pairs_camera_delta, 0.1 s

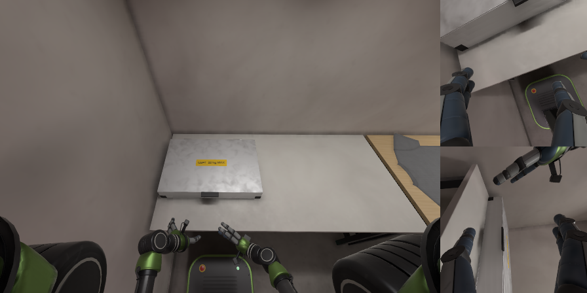R 7 397 785, -84 -46 27, 5 -58 -81, 126, tips 0 -75 145, 12 74 146, -12 74 146. L -167 396 784, 0 13 99, 88 47 -6, 126, tips 0 75 145, 12 -74 146, -12 -74 146. Base. Head 0 52. Camera 1004, 0 -62 -79

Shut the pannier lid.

done
